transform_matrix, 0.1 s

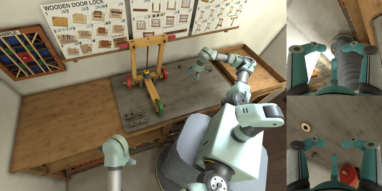R 310 -518 911, 7 -8 -99, 45 89 -4, 43, tips 0 -31 135, 25 14 132, -25 14 132. L 425 308 988, 0 1 -100, 71 -71 -1, 44, tips 0 30 133, 26 -15 133, -26 -15 133. Base. Camera 272 380 1780, 27 -49 -83, -86 -51 2
right matrix: -0.889 0.452 0.066 0.310 0.447 0.891 -0.081 -0.518 -0.096 -0.042 -0.995 0.911; gripper: 0.043; thumb: 0.000 -0.031 0.135; index: 0.025 0.014 0.132; middle: -0.025 0.014 0.132
left matrix: 0.707 0.707 -0.001 0.425 0.707 -0.707 0.009 0.308 0.005 -0.007 -1.000 0.988; gripper: 0.044; thumb: 0.000 0.030 0.133; index: 0.026 -0.015 0.133; middle: -0.026 -0.015 0.133
base: 0.000 0.000 0.000

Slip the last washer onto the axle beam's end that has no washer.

right matrix: -0.771 0.634 0.056 0.294 0.631 0.773 -0.072 -0.555 -0.089 -0.020 -0.996 0.901; gripper: 0.046; thumb: 0.000 -0.032 0.134; index: 0.027 0.015 0.133; middle: -0.026 0.015 0.133
left matrix: 0.707 0.707 -0.001 0.425 0.707 -0.707 0.009 0.309 0.005 -0.007 -1.000 0.988; thumb: 0.000 0.031 0.133; index: 0.027 -0.016 0.133; middle: -0.027 -0.016 0.133
base: 0.000 0.000 0.001
